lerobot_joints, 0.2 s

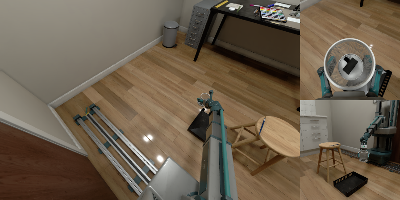R joints -14 69 103 103 40 -29 128, 788 262 394, 59 47 -66, 62 -78 0, 78. Torso joints 289. Base. Camera 9 218 1268, 43 38 -82, 66 -75 0
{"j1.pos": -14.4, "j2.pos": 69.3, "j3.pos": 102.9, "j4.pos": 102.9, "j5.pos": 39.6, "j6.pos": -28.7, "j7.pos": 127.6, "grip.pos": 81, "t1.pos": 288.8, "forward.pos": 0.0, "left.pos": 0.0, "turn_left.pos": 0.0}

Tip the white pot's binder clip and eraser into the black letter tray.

{"j1.pos": -11.3, "j2.pos": 66.8, "j3.pos": 109.8, "j4.pos": 109.8, "j5.pos": 49.2, "j6.pos": -30.0, "j7.pos": 109.3, "grip.pos": 73, "t1.pos": 288.8, "forward.pos": 0.0, "left.pos": -0.2, "turn_left.pos": 0.0}
